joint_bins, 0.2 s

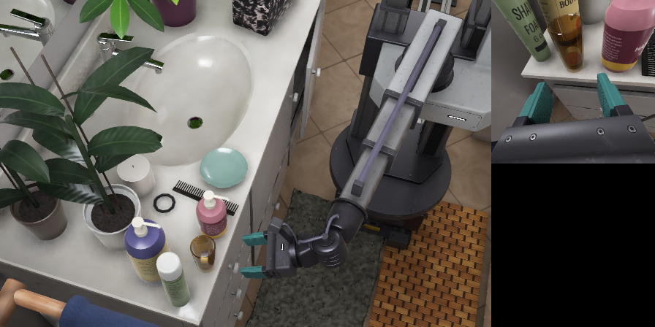R joints 10 134 134 -68 -67 81, 751 -284 56, 24 -91 -34, -97 -26 0, 66. Torso joints 429. Base. Camera 1242 -103 1257, -51 -19 -84, -31 95 -2

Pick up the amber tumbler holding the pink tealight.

133 131 131 129 132 126 179 128 128 128 128
